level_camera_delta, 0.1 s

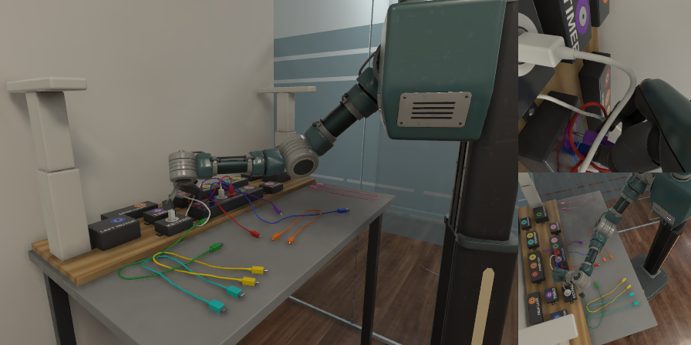R -198 305 982, 47 61 64, -80 -1 61, 1, tips 15 35 125, 16 58 126, 7 45 63, -10 43 56, -22 42 51. Base. Camera 402, 0 23 97, 100 1 0

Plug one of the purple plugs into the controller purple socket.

R500503503500500500499t501511497i502489496m500500500r500500500l501500501 B500500500
